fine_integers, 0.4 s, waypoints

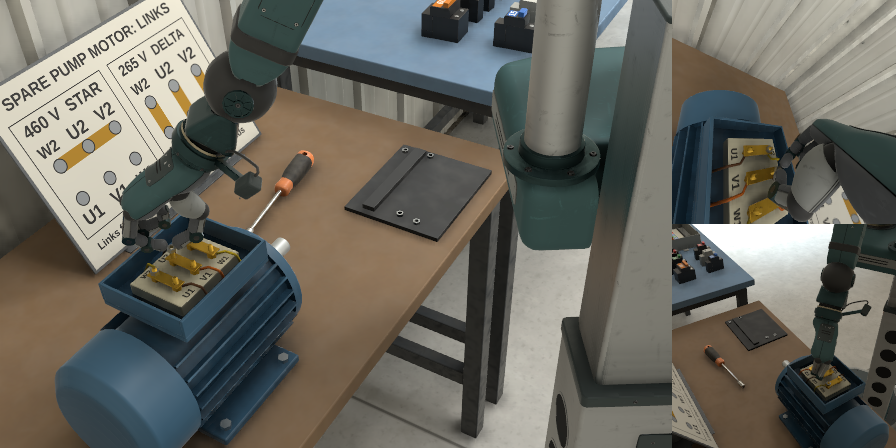R 31 588 217, 11 2 -99, -19 98 0, 1, tips 18 34 107, 19 54 107, 6 45 64. Base. Camera -720 336 868, 77 5 -64, 1 -100 -6
3074,58750,21684,-2818,30142,112,62,1822,3390,10695,1887,5412,10731,604,4491,6431,0,0,0

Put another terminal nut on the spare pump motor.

3118,58717,21090,-2823,30139,117,30,1861,3813,10473,1932,5069,10533,601,4498,6429,5,0,-2
